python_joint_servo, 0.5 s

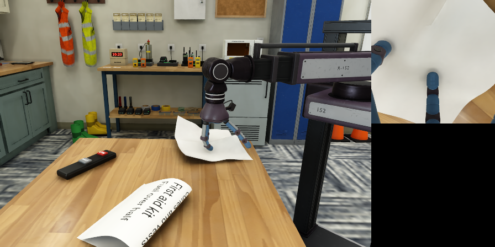R joints 28 46 46 -1 -90 -88, 518 -250 914, -2 -1 -100, 49 87 -2, 113, tips 0 -71 147, 97 56 127, -10 5 145. Torso joints 680. Camera 1148 289 1260, -65 -69 -31, -73 68 1
arm.servo_j([0.481, 0.046, 0.046, -0.020, -1.578, -1.539])
arm.gripper.move(0.113)
arm.move_thumb(0.000, -0.071, 0.147)
arm.move_index(0.097, 0.056, 0.127)
arm.move_middle(-0.010, 0.005, 0.145)
torso.move(0.680)

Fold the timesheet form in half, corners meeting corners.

arm.servo_j([0.483, 0.050, 0.050, -0.014, -1.581, -1.419])
arm.gripper.move(0.115)
arm.move_middle(-0.011, 0.006, 0.146)
